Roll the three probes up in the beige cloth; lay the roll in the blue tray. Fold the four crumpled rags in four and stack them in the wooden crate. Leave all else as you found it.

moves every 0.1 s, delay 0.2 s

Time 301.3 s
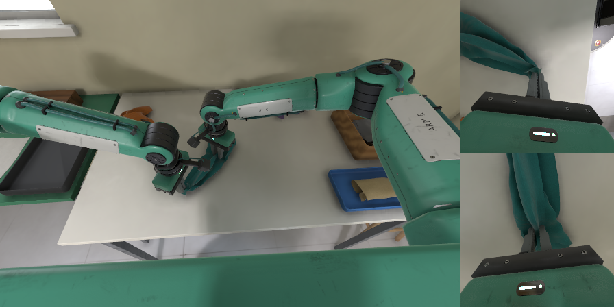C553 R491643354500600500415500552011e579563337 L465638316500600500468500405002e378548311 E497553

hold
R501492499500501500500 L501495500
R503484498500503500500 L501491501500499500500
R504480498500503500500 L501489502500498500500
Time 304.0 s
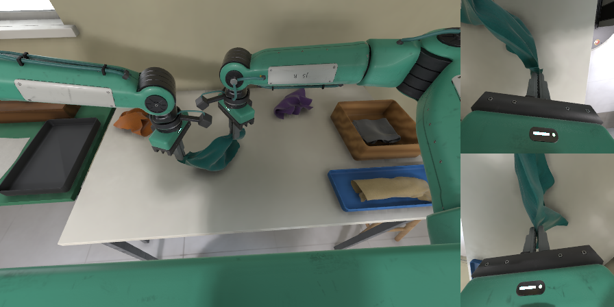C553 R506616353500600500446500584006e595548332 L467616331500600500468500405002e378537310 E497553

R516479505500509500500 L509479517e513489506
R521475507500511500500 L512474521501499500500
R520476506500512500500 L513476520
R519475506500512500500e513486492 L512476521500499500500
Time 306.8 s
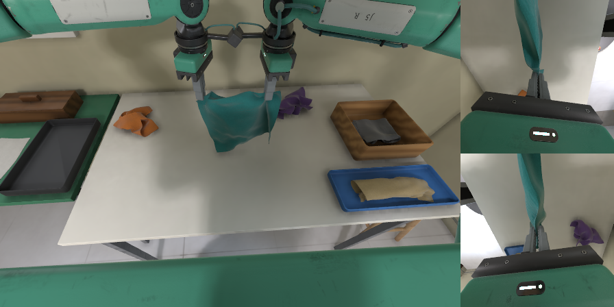C553 R528586362500600500493500600006e612533322 L482586359500600500472500404002e398524318 E497553

hold
hold
hold
hold
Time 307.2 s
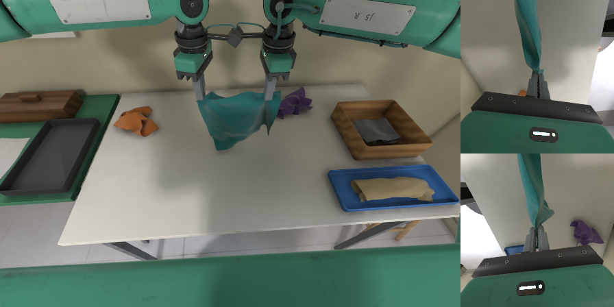C553 R528586362500600500493500600006e612533322 L482586359500600500472500404002e398524318 E497553

hold
hold
hold
hold
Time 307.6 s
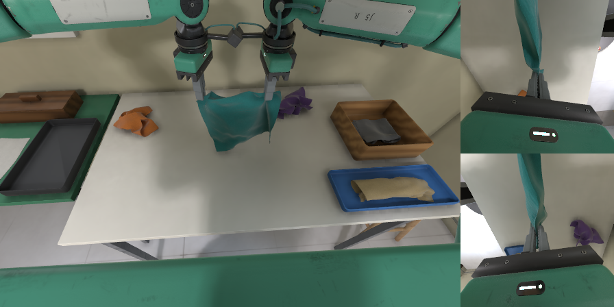C553 R528586362500600500493500600006e612533322 L482586359500600500472500404002e398524318 E497553

hold
hold
hold
hold
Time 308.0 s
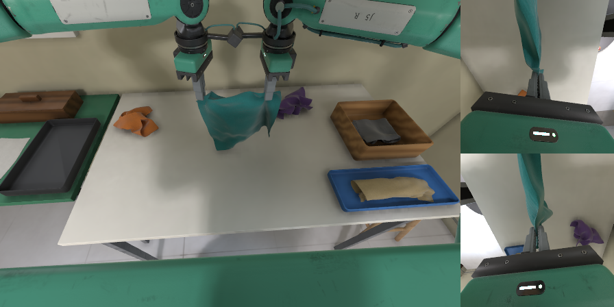C553 R528586362500600500493500600006e612533322 L482586359500600500472500404002e398524318 E497553

hold
hold
hold
hold
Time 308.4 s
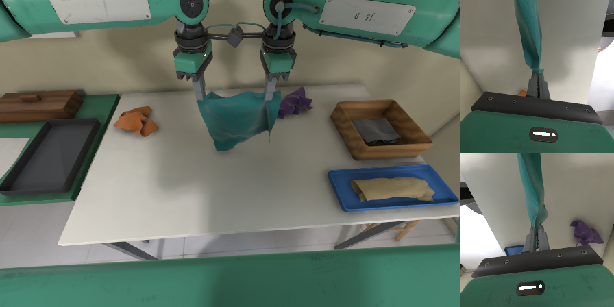C553 R528586362500600500493500600006e612533322 L482586359500600500472500404002e398524318 E497553

hold
hold
hold
hold
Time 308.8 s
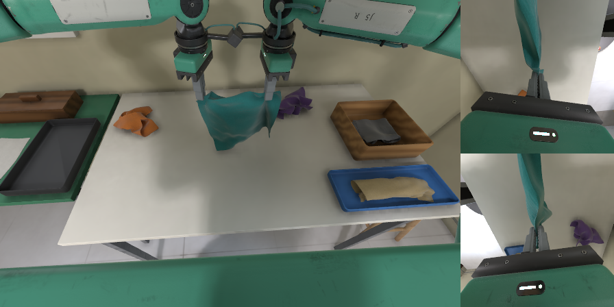C553 R528586362500600500493500600006e612533322 L482586359500600500472500404002e398524318 E497553

hold
hold
hold
hold
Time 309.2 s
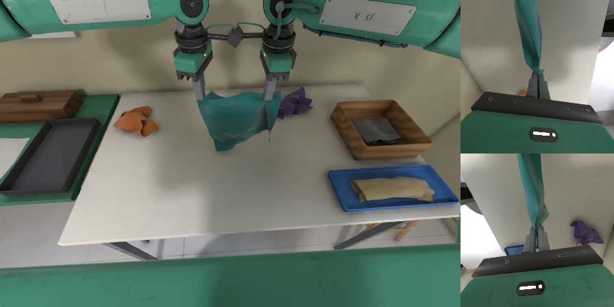C553 R528586362500600500493500600006e612533322 L482586359500600500472500404002e398524318 E497553

hold
hold
hold
hold
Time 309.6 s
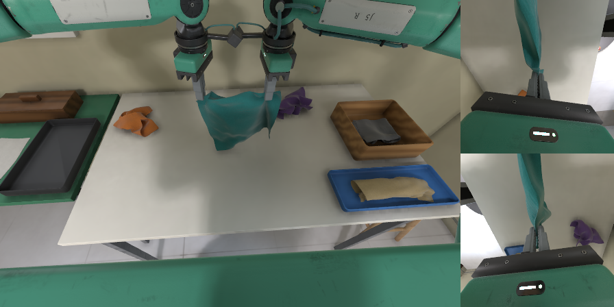C553 R528586362500600500493500600006e612533322 L482586359500600500472500404002e398524318 E497553

hold
hold
hold
hold
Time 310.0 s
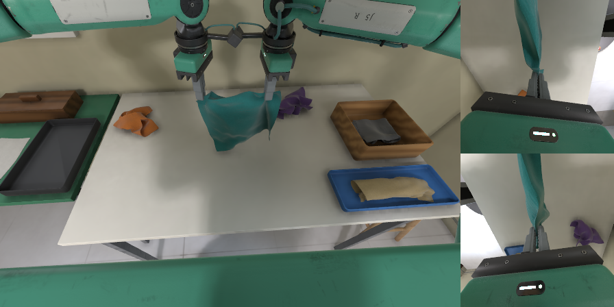C553 R528586362500600500493500600006e612533322 L482586359500600500472500404002e398524318 E497553

hold
hold
hold
hold
